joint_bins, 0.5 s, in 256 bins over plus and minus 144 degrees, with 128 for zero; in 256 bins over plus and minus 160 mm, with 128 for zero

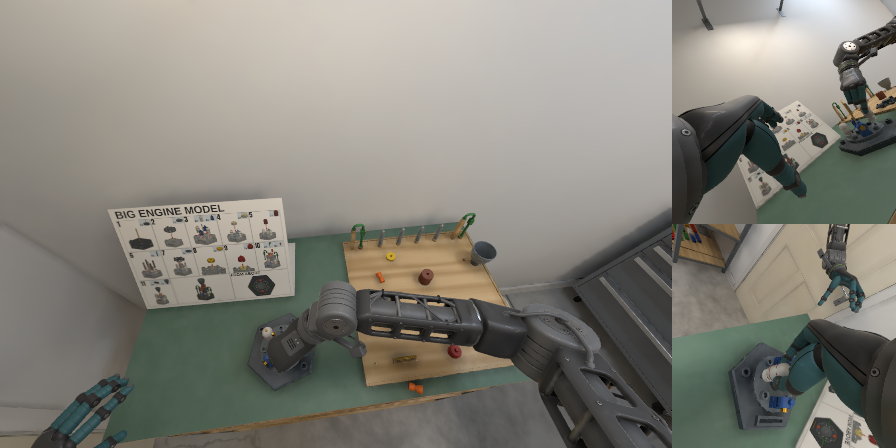R joints 56 27 -80 109 76 -57 -50, 375 78 89, 23 13 -96, -48 87 0, 9, tips 15 29 124, 16 62 125, 7 45 63, -11 43 55. L joints 93 132 -137 126 11 40 38, 299 376 150, 64 -42 -64, -55 34 -76, 96, tips 15 12 123, 21 -106 124, 4 -106 125, -13 -107 122. Torso joints 503. Base. Camera 235 -9 721, 62 -8 -78, -12 -99 0

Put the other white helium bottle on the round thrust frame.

127 128 128 127 127 130 126 0 129 128 128 128 128 128 128 128 128 128 128 128 128 128 128 128 128 128 128 255 128 128 128 128 128 128 128 128 128 128 128 128 128 128 128 128
